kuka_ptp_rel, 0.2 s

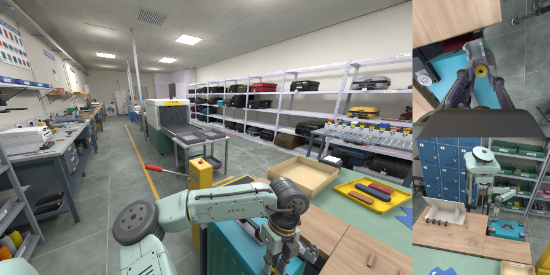R joints -76 97 73 128 -106 -99 71, 579 72 53, 0 0 -100, -82 57 0, 25. Torso joints 619. Base. Head 37 17. Camera 230 57 535, 76 58 -29, 61 -80 0

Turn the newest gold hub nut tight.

PTP_REL {A1 -0.10, A2 0.67, A3 0.35, A4 -0.13, A5 -0.28, A6 0.65, A7 -6.80}
GRIP(40.2)
